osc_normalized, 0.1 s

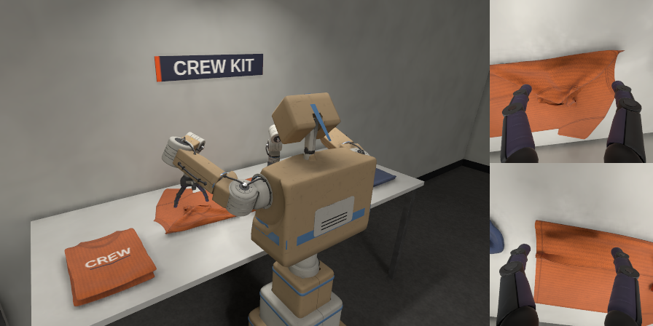R 459 -198 901, -1 -1 -100, -17 99 0, 126, tips 0 -75 146, 0 74 147. L 487 262 932, 9 -2 -100, 19 98 0, 126, tips 0 74 146, 0 -74 147. Base. Camera -691 743 1633, 77 -51 -37, -55 -84 1

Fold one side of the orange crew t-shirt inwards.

[0.000, 0.000, 0.000, 0.000, 0.000, 0.000, -1.00, 0.000, 0.000, 0.000, 0.000, 0.000, 0.000, -0.006, 0.007, 0.002, -0.001, 0.010, 0.004, -1.00, 0.000, 0.000, 0.000, 0.000, 0.000, 0.000, 0.000, 0.000, 0.000]
